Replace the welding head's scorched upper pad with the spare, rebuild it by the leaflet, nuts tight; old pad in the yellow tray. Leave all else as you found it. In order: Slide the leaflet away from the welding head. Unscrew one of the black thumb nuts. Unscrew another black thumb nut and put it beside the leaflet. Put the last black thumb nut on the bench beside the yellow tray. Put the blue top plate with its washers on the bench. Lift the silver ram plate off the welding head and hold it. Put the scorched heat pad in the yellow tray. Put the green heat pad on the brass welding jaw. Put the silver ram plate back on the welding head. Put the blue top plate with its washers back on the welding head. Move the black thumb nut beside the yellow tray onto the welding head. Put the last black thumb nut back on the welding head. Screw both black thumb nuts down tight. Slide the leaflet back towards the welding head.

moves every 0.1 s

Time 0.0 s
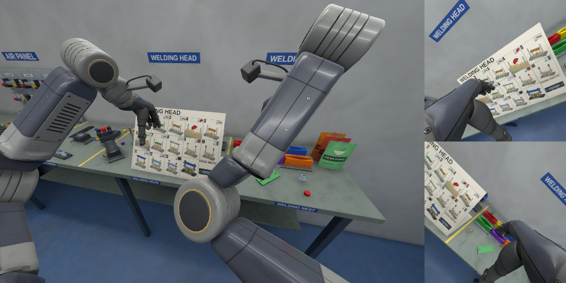C533 R539553337500600500505500600096t515488623i521606624m504606625r487607622l472604602e499559287 L449560354500600500495500400096t515512623i521394624m504394625r488393622l472396602e397558295 E503532

R501500499 L501499499
hold
Ri501500500r500489501l500498501
Ri502500500m501500500r500458494l502476507
Ri502500500m502500500r502437467l506446496
Rm502500500r503449447l507439468
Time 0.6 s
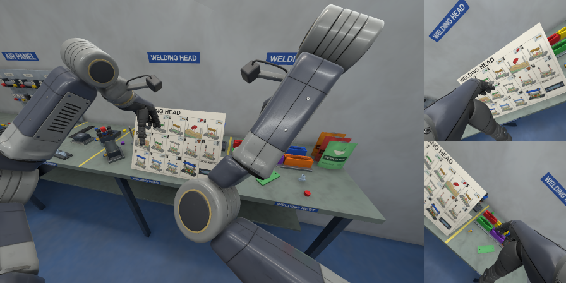C533 R539553337500600500505500600096t515488623i523605624m505606625r488563614l474577609e499559287 L449560354500600500495500400096t515512623i521394624m504394625r488393622l472396602e397558295 E503532

Rr502477457l505461455
Rl501488464
Rr500500496l500500486
Rr500500498l501500497
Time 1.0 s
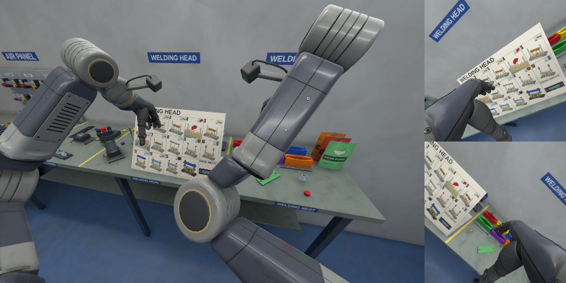C533 R539553337500600500505500600096t515488623i523606624m506606625r490540571l478538563e499559287 L449560354500600500495500400096t515512623i521394624m504394625r488393622l472396602e397558295 E503532

Rr500500498l501500498
Rr500500498 Li501500500r500511501l500502501
Rr500500498 Li502500500m501500500r500542494l502524507
Rr500500498l500501499 Li502500500m502500500r502563467l506554496
Rr500500498 Lr503551448l507561468
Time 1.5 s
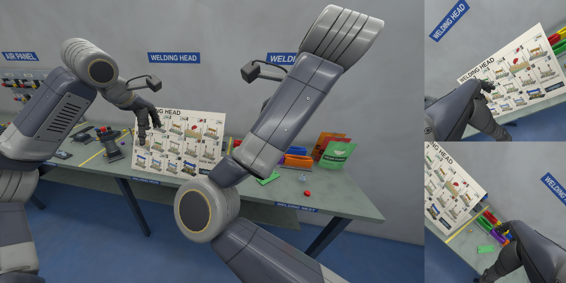C533 R539553337500600500505500600096t515488623i523606624m506606625r490540568l479538561e499559287 L449560354500600500495500400096t515512623i523395624m505394625r488437614l474423609e397558295 E503532

Rl500501499 Ll504537454
Ll502511463
Ll500500484
Lr500499495l501500495
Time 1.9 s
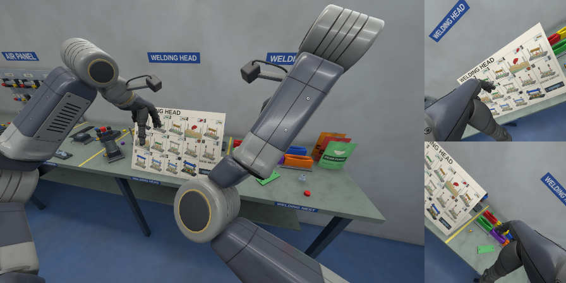C533 R539553337500600500505500600096t515488623i523606624m506606625r490540567l479539560e499559287 L449560354500600500495500400096t515512623i523394624m506394625r490461571l479461562e397558295 E503532

Ll500500498 E499510
E495534
E491562
E489579
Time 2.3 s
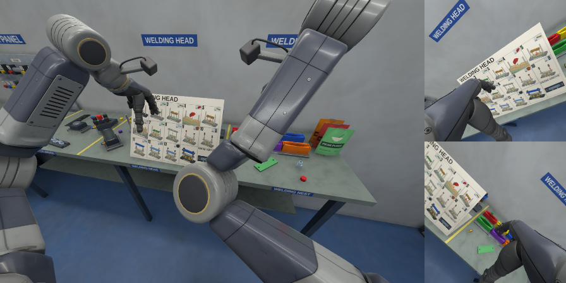C539 R537550338500600500504500600096t515488623i523606624m506606625r490540567l479539560e498557288 L447557353500600500496500400096t515512623i523394624m506394625r490460566l479461560e396555293 E502539

E489574
E493550
hold
hold
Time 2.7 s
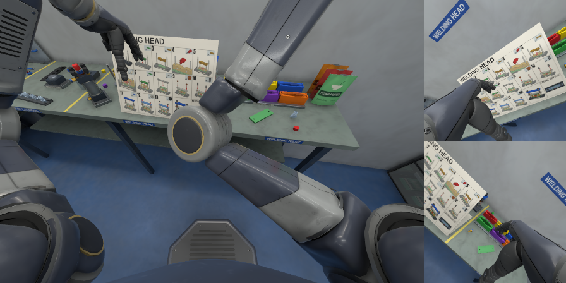C554 R533545341500600500500500600096t515488623i523606624m506606625r490540567l479539560e496552290 L443552354500600500500500400096t515512623i523394624m506394625r490460566l479461560e393550292 E500554

hold
hold
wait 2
R501499499
R501497499 L501497499
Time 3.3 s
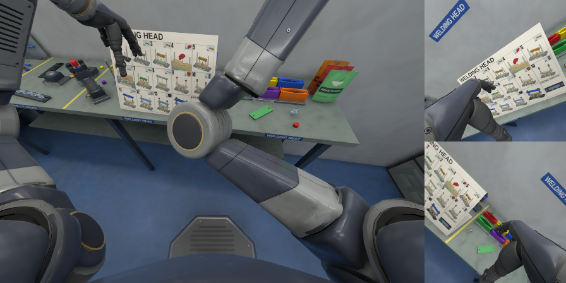C555 R533544342500600500500500600096t515488623i523606624m506606625r490540567l479539560e496551290 L442552354500600500500500400096t515512623i523394624m506394625r490460566l479461560e393549292 E500554

R501494498e500495500 L501494499e500496500
R501491498e500492500 L501491499e500492500
R501488499e500489500 L501488498e500489500
R501485499e500486501 L501485498e500486501
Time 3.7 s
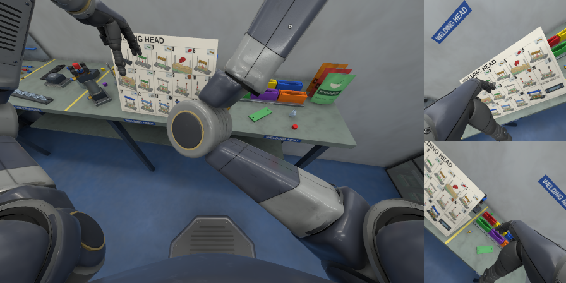C555 R533544341500600500500500600096t515488623i523606624m506606625r490540567l479539560e496551290 L442551353500600500500500400096t515512623i523394624m506394625r490460566l479461560e393550292 E500554

R502482499e500483501 L501481499e500482501
R502480499e500480500 L502478499e500479501
R501477499e500478500 L502476499e501478501
R501473499e501476501 L501473499e502476501
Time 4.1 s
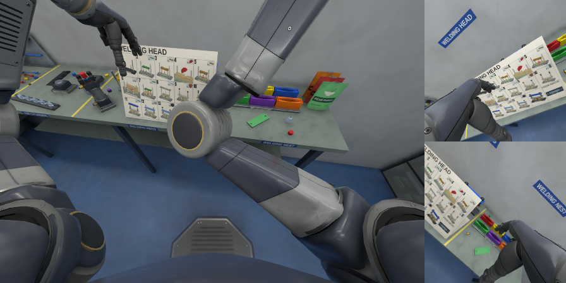C555 R533544341500600500500500600096t515488623i523606624m506606625r490540567l479539560e496552290 L442551354500600500500500400096t515512623i523394624m506394625r490460566l479461560e393550292 E500554

R501475499e502477501 L501475499e501477501
R501477498e501479501 L501477499e501479501
R501479498e500480500 L501479499e500480501
R501478499e500479500 L501478498e500479500
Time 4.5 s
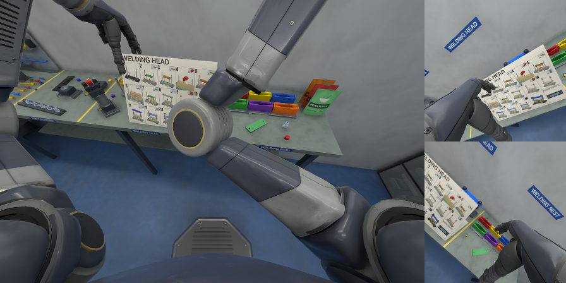C555 R533543341500600500500500600096t515488623i523606624m506606625r490540567l479539560e497551290 L442550354500600500500500400096t515512623i523394624m506394625r490460566l479461560e394550292 E500554

R501480499e500480500 L501479498e500480500
R502480499e500481501 L501479499e501481501
R502479499e501480501 L501479499e501480501
R501481499e500482500 L501481499e500482500
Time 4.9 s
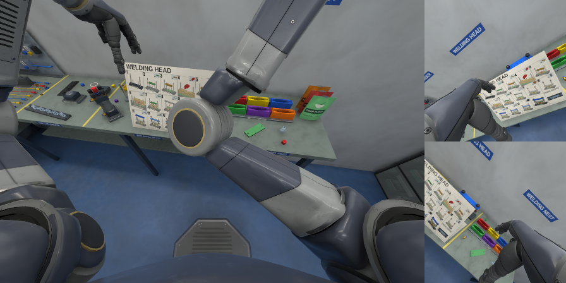C555 R533542341500600500500500600096t515488623i523606624m506606625r490540567l479539560e497551290 L442550354500600500500500400096t515512623i523394624m506394625r490460566l479461560e394549292 E500554

R501482498e500483500 L501482499e500483500
R501483498e500484500 L501483498e500484501
R501481499e500481501 L502480498e501482501
R501480499e500480501 L502479499e500480501
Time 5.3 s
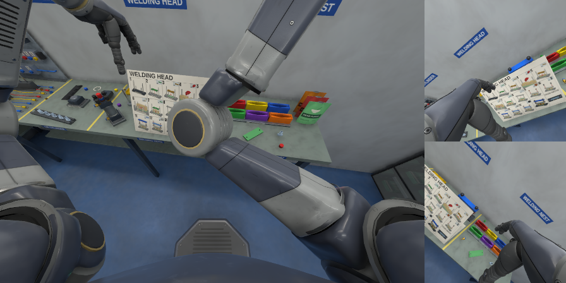C555 R533543341500600500500500600096t515488623i523606624m506606625r490540567l479539560e497551290 L443550353500600500500500400096t515512623i523394624m506394625r490460566l479461560e394550292 E500554

R502478499e500479501 L501478499e500478500
R502477498e501478501 L501477499e500478500
R501478498e500479500 L501478499e501479501
R501479499e500479500 L502478498e501480501
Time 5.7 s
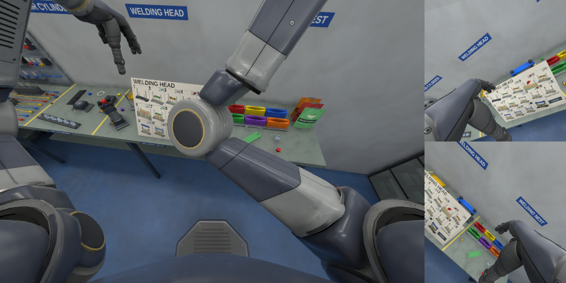C555 R533543341500600500500500600096t515488623i523606624m506606625r490540567l479539560e497550290 L442550354500600500500500400096t515512623i523394624m506394625r490460566l479461560e394548292 E500554

R501479499e500480501 L501479498e500480501
R501478499e501479501 L501478499e500479500
R502480498e500480501 L501479499e500480500
R502480498e500480500 L502479498e501480501
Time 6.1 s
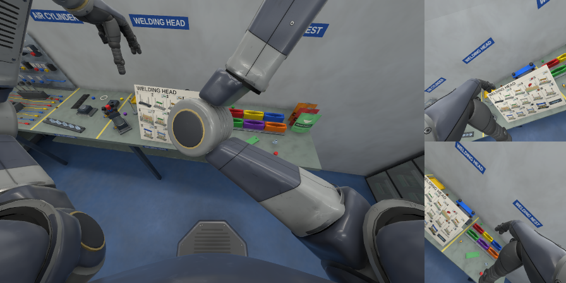C555 R533543341500600500500500600096t515488623i523606624m506606625r490540567l479539560e497550290 L442550354500600500500500400096t515512623i523394624m506394625r490460566l479461560e394548292 E500554

R501480499e500481500 L502480498e501481501
R501481499e500482501 L501480499e501482501
R501479499e501480501 L501478499e501480501
R502480498e501481501 L501480499e500480500
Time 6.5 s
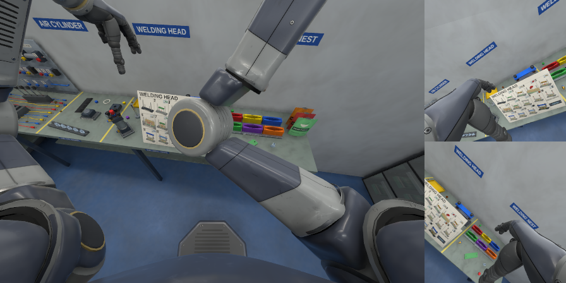C555 R533543341500600500500500600096t515488623i523606624m506606625r490540567l479539560e497551290 L442550353500600500500500400096t515512623i523394624m506394625r490460566l479461560e394549292 E500554

R502480498e500481501 L501481498e500481500
R501479498e500480500 L502479498e500480501
R501478499e500478500 L502477499e501478501
R501479499e500479500 L501478499e501479501
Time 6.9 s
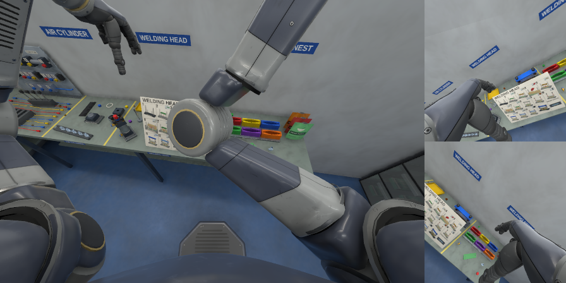C555 R533543341500600500500500600096t515488623i523606624m506606625r490540567l479539560e497550290 L442550353500600500500500400096t515512623i523394624m506394625r490460566l479461560e394548292 E500554

R502479499e501480501 L501479498e501480501
R502480498e501481501 L501479498e501481501
R501481498e500482501 L502480499e501482501
R501481498e500482500 L502481499e500481501
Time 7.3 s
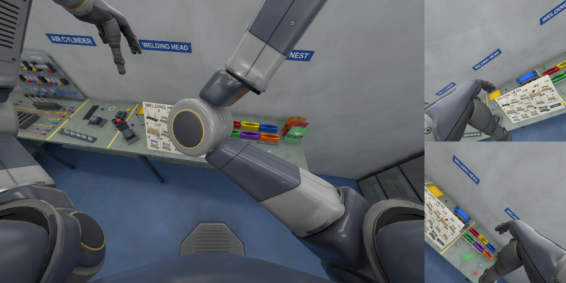C555 R533543341500600500500500600096t515488623i523606624m506606625r490540567l479539560e497551290 L443550354500600500500500400096t515512623i523394624m506394625r490460566l479461560e394550292 E500554

R501483499e499482500 L501483498e499482500
R502486499e499485500 L501485498e499485499
R501489498e500489500 L501488499e500488500
R501492498e500493500 L502492499e500493501
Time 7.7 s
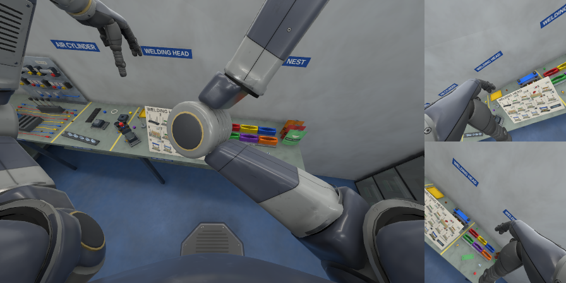C555 R533544341500600500500500600096t515488623i523606624m506606625r490540567l479539560e496552290 L442552353500600500500500400096t515512623i523394624m506394625r490460566l479461560e393550291 E500554

R502495499 L502495499
R502498499
hold
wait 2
R502498499501500500500
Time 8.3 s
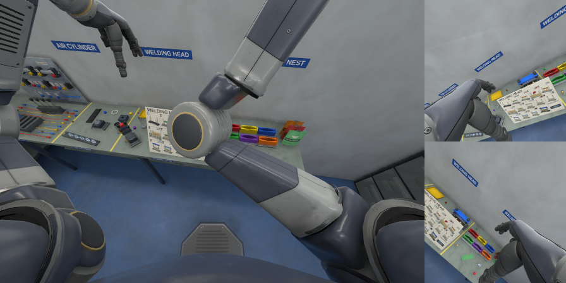C555 R533545341500600500500500600096t515488623i523606624m506606625r490540567l479539560e496551290 L443552353500600500500500400096t515512623i523394624m506394625r490460566l479461560e393550291 E500554

R503496501502500500500
R505492503504500500500e505501506
R507489506507501500500e508504510
R508486508509501499500e510505512
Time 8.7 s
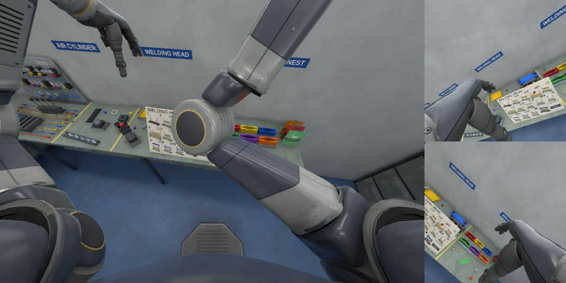C555 R535542344501600506500494600096t515488623i523606624m506606625r490540567l479539560e498552292 L443552354500600500500500400096t515512623i523394624m506394625r490460566l479461560e393550292 E500554

R509482509511500499500e513504514
R510479510513500499500e515507516 L501499498
R511476510514500498500e518508518
R510473511515499496500e521508519
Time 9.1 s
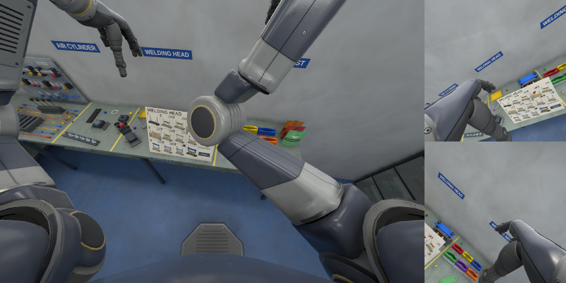C555 R538533349503597525500475597096t515488623i523606624m506606625r490540567l479539560e505554299 L442552353500600500500500400096t515512623i523394624m506394625r490460566l479461560e393550291 E500554

R509472511516498495500e525508520
R507471509517497494500e528508520
R505471508517496493500e531510520
R501472507516495492500e534509519
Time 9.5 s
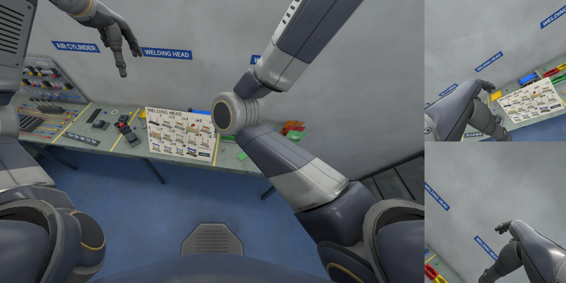C555 R541520355511587548492453588096t515488623i523606624m506606625r490540567l479539560e517558307 L442552353500600500500500400096t515512623i523394624m506394625r490460566l479461560e393550291 E500554

R497476506514493491500e538511519
R494481506512491489500e542512517
R490487505511490488500e543512514
R487496505508489487500e545512511
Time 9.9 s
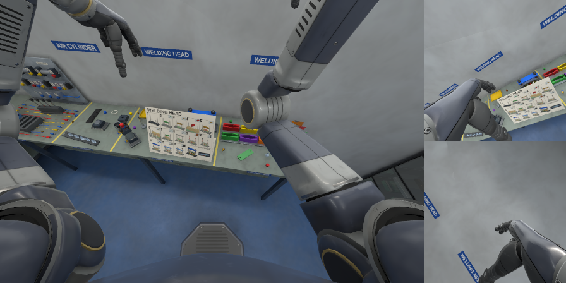C555 R538511359518574565473440575096t515488623i523606624m506606625r490540567l479539560e534562315 L442552353500600500500500400096t515512623i523394624m506394625r490460566l479461560e393550291 E500554

R484505505504488487500e546511508
R483515505500487487500e548512505
R484525505497486487500e548511501
R487535504494486488500e549511497
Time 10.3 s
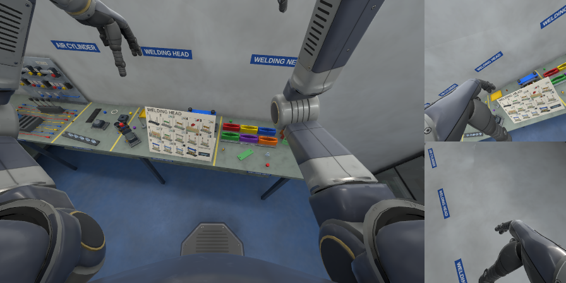C555 R530517362520569570448447567096t515488623i523606624m506606625r490540567l479539560e555566317 L442552353500600500500500400096t515512623i523394624m506394625r490460566l479461560e393549291 E500554

R490545503490487490500e548514494
R496557503486488492500e550516489
R503567502483489494500e553520483
R509575500482491498500e550526477
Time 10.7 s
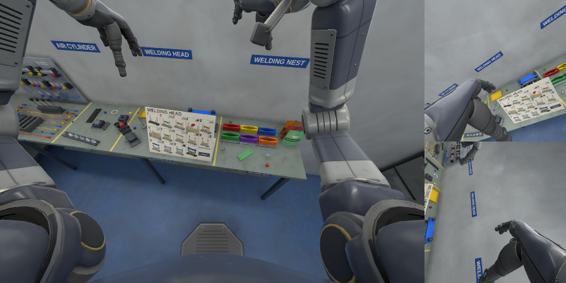C555 R528542364519579559430469564096t515488623i523606624m506606625r490540567l479539560e577573312 L442552353500600500500500400096t515512623i523394624m506394625r490460566l479461560e393550291 E500554

R513578496482493502500e546531472
R513575489482494506500e541531468
R511569483481495509500e535530466
R508562478482496510500e529526466
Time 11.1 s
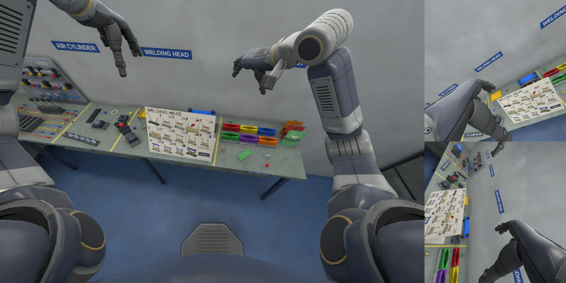C555 R532576359508593536426482564096t515488623i523606624m506606625r490540567l479539560e596587298 L442552353500600500500500400096t515512623i523394624m506394625r490460566l479461560e393550291 E500554

R506553475483498511500e524523467
R507543476484501511500e520518469
R511533478487503508500e516512473
R517524482489506504500e516505477
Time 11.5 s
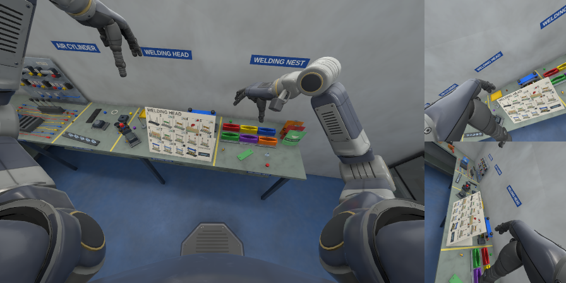C555 R535596348494599513428486568096t515488623i523606624m506606625r490540567l479539560e605595284 L442552353500600500500500400096t515512623i523394624m506394625r490460566l479461560e393550291 E500554

R523516486491508500500e515498481
R525511489493509497500e513495485
R524508491494509496500e511494489
R520505493496508496500e509494492
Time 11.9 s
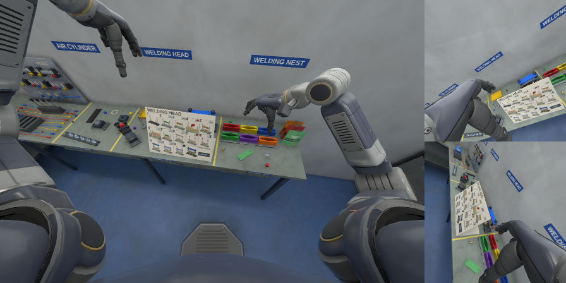C555 R544602344496600503437495577096t515488623i523606624m506606625r490540567l479539560e611594277 L442552353500600500500500400096t515512623i523394624m506394625r490460566l479461560e393550291 E500554

R515502495498506497500e505495495
R508501497499503498500e502497498
R503500498499501499500
hold
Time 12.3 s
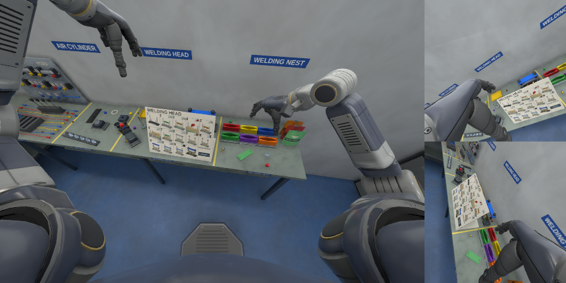C555 R550603342500600500443500582096t515488623i523606624m506606625r490540567l479539560e613593275 L442552353500600500500500400096t515512623i523394624m506394625r490460566l479461560e393550292 E500554

hold
R500500499
hold
Le503504504
Le507512510
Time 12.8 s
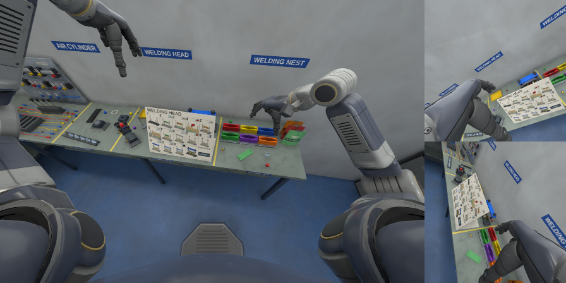C555 R550603342500600499443500582096t515488623i523606624m506606625r490540567l479539560e613593275 L442552353500600500500500400096t515512623i523394624m506394625r490460566l479461560e393550292 E500554

Le510515513
hold
hold
hold
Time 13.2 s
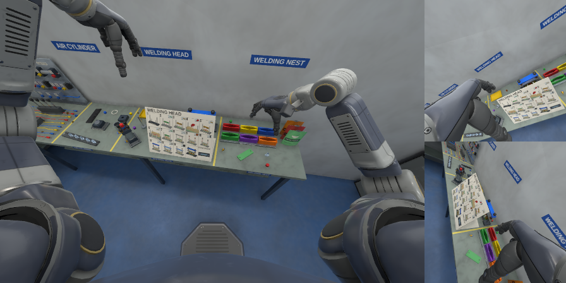C555 R550603342500600499443500582096t515488623i523606624m506606625r490540567l479539560e613593275 L442552353500600500500500400096t515512623i523394624m506394625r490460566l479461560e395554295 E500554

hold
B502501499
B508505498
B516510495
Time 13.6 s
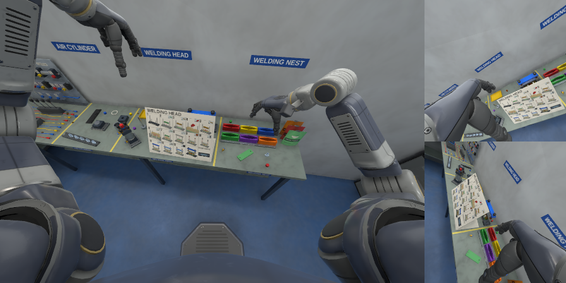C555 R550603342500600500443500582096t515488623i523606624m506606625r490540567l479539560e612593276 L442552354500600500500500400096t515512623i523394624m506394625r490460566l479461560e395554297 E500554

B524515493
B532519491
B538523489
B543526487
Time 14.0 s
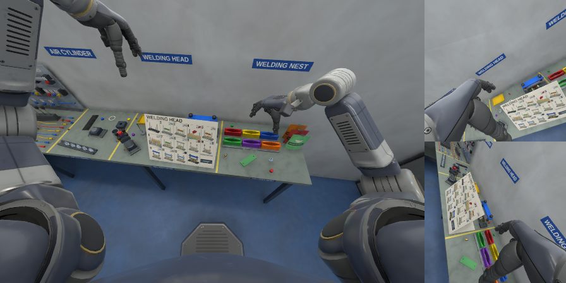C555 R550603343500600500443500582096t515488623i523606624m506606625r490540567l479539560e612593276 L442552354500600500500500400096t515512623i523394624m506394625r490460566l479461560e395554296 E500554

B547529486
B550530485
B551530485
B551531485
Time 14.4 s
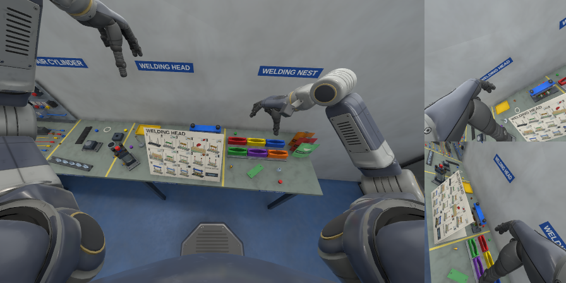C555 R550603342500600500443500582096t515488623i523606624m506606625r490540567l479539560e613593275 L442552354500600500500500400096t515512623i523394624m506394625r490460566l479461560e396554295 E500554

B550531485
B548529485
B544526487
B540524488
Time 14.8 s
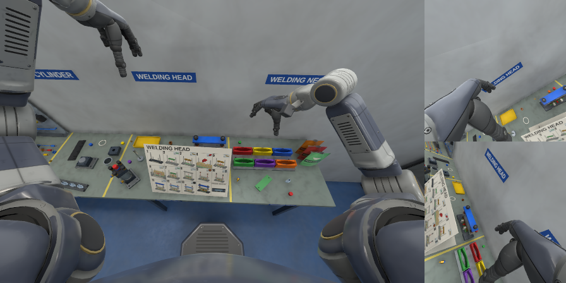C555 R551603342500600499443501582096t515488623i523606624m506606625r490540567l479539560e614593274 L442552353500600499500499400096t515512623i523394624m506394625r490460566l479461560e396554294 E500554

B534521490
B527517492
B519512494
B512507496
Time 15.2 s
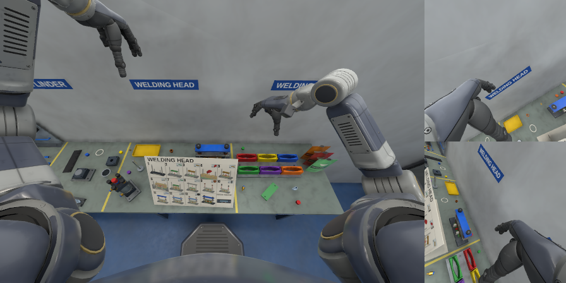C555 R551603341500600499443501582096t515488623i523606624m506606625r490540567l479539560e614592273 L442552353500600499500499400096t515512623i523394624m506394625r490460566l479461560e396554293 E500554

hold
hold
hold
hold
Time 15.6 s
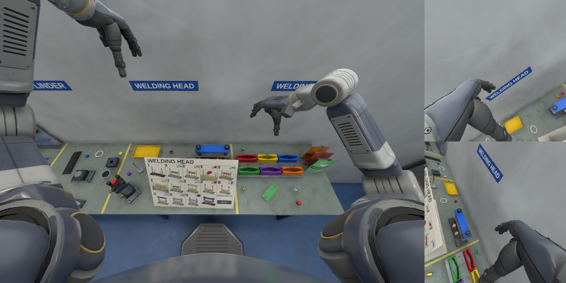C555 R550603342500600500443500582096t515488623i523606624m506606625r490540567l479539560e613593275 L442552353500600500500500400096t515512623i523394624m506394625r490460566l479461560e395554295 E500554

hold
hold
hold
hold
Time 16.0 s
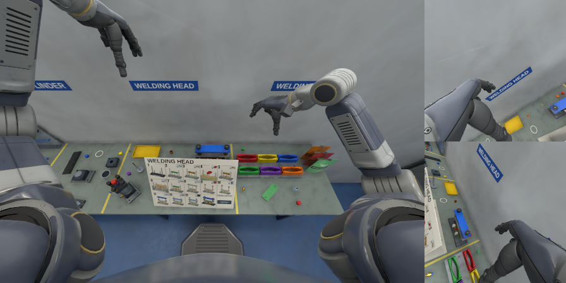C555 R550603342500600499443501582096t515488623i523606624m506606625r490540567l479539560e613593275 L442552354500600499500499400096t515512623i523394624m506394625r490460566l479461560e396554295 E500554

hold
hold
R502505500500502500500t500505501i500492501m500495500 L503504497t500495501i501508501m500505500e499500499
R504514502500505500500t500512501i500485501m500488500 L505512495499500500500t500488501i501515501m500512500e496501496
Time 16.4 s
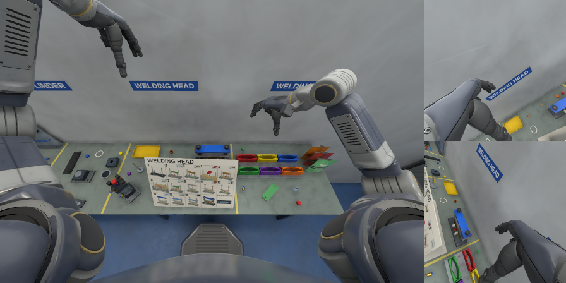C555 R550603342500600500443500582096t515488623i523605624m506606625r490540567l479539560e613593275 L442552353500600500500500400096t515512623i523395624m506394625r490460566l479461560e395554295 E500554

R507525505500510500500i501486501m500488500 L509523492498500500500i500514501m500512500e492502492
R510534507501515500500t500513500i501489500m500488500 L513532489497500500500t500487500i500511500m500512500e490500489
R513541508501517500500t500513500i500489500m500488500 L517539485496501500500t500487500i500511500m500512500e490498488
R514544508500518500500t500514500i500489500m500488500 L519543483496501500500t500486500i500511500m500512500e493508493
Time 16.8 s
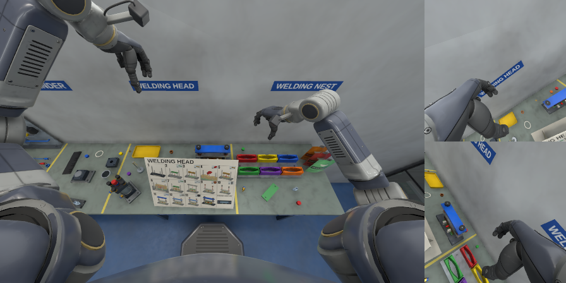C555 R555619346500600500461500592067t515505624i524586626m506589625r490540567l479539560e611602268 L448566349499600495500495400067t515495624i524414626m506411625r490460566l479461560e391554290 E500554

R514545508500518500500t500513500i500489500m500488500 L519545484496501499500t500487500i500511500m500512500e499518500
R514545509501518499500t500511500i500495500m500488500 L519545485495501499500t500489500i500512500m500512500e501521504
R513542509501517499500t500503500i500495500m500495500e492512493 L519544485495500500500t500490500i500506500m500512500e504521505
R512538507501516500500t500502500i500497500m500496500e484519490 L519544484496500500500t500493500i500506500m500505500e505521505
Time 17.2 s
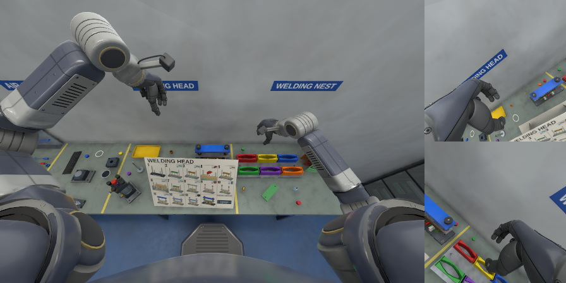C555 R561638350500600500488500599042t515519624i524576626m506575625r490540567l479539560e606610262 L457586342500599488499488401038t515480624i524428626m506426625r490460566l479461560e391562291 E500554

R509528505501512500500r500501499 L519545484496501500500t500498500m500504500e504522503
R504517502500507500500t500508499i499495499m500495499r500501498l500500498 L519544483496501500500t500501500i500501500m500501500
R502507500t500501500i500498500m500499500r500500499l500500499 L519544483496500500500t500496499i500503499m500504499r500500499l500500499
R500502499500501500500t500501500i500501500 L519545484496500500500t500498500i500501500m500501500l501500500
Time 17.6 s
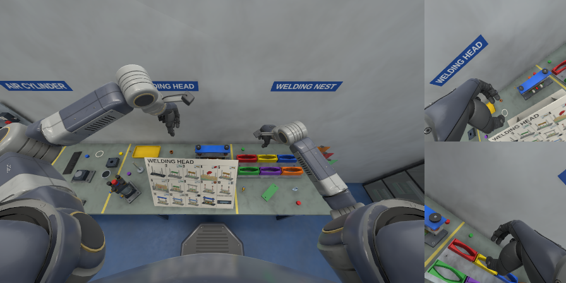C555 R564648352500600500500500600034t515522624i523571625m506572625r490540565l478539559e601616259 L465607335500598482498482402032t515477624i524431625m506430625r490460566l479461560e394573292 E500554

Rt500498500r500500501l500500501 L519545485496501500500t500494499i500504499m500503499l500500499e509521504
R500499499t500499500 L519544485496501500500t500500501i500499500m500499500l500500501e510520504
L518540485496500500500e510519504
L515535487496500500500
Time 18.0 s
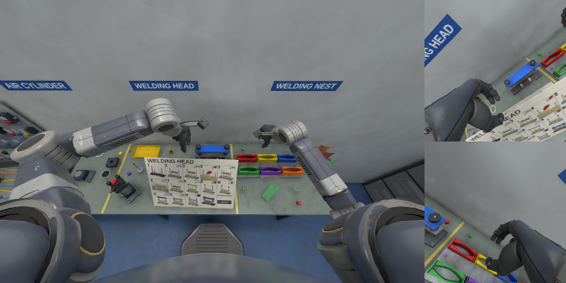C555 R564647352500600500501500600038t515521624i524574625m506573625r490540566l478539560e601616259 L474626328499597475497475403028t515475625i524432625m506431625r490460566l479461560e398582294 E500554

L510525490t500501500
L506515494499500500500
L503506496
hold
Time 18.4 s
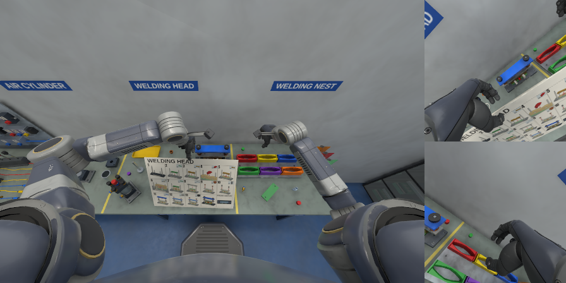C555 R564647352500600500500500600038t515520624i524574625m506573625r490540566l478539560e601616259 L477634326499596473497473404030t515476625i524431625m506430625r490460566l478461560e401586295 E500554

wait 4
R500499498 L499499499
hold
hold
hold
L500503498
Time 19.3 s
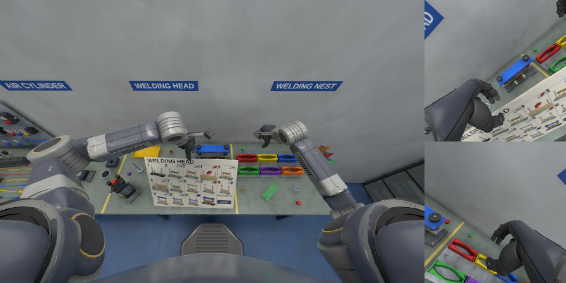C555 R564647352500600500500500600038t515520624i524574625m506573625r490540566l478539560e601616259 L477634326499596473497473404030t515476625i524431625m506430625r490460566l478461560e400586294 E500554

L500507497
L500509496
L500510496
L499511496
